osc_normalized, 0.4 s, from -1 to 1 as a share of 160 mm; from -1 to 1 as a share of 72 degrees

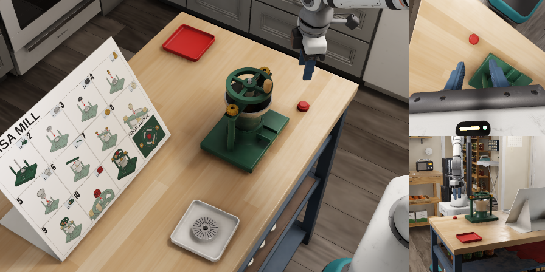R 457 -162 157, 1 0 -100, -58 82 0, 43. Base. Camera 142 834 1116, 33 -55 -77, -86 -52 0

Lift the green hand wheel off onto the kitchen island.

[0.192, 0.361, 0.547, 0.004, 0.002, -0.543, 0.16, 0.000, 0.000, 0.000]
